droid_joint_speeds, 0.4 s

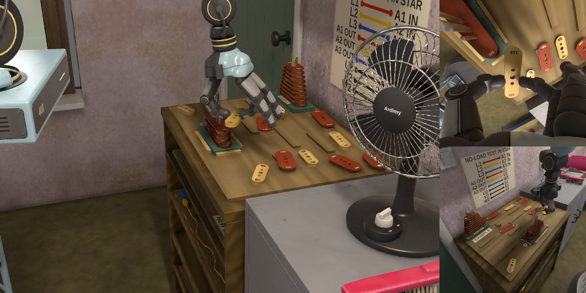R joints -54 39 -29 123 35 20 23, 565 250 126, 14 -5 -99, 90 -41 15, 23, tips 0 -26 158, 30 101 173, 0 21 160, -30 100 174. Torso joints 645. Camera 443 -1026 642, 6 90 -42, 100 -7 -1

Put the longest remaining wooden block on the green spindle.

[-0.19, -0.26, -0.02, -0.03, -0.35, 0.17, -0.24, 0.94, 0.000, 0.000, 0.000, 0.000, 0.000, 0.000, 0.000, 0.000, 0.000, 0.000, 0.000, 0.000, -0.001]
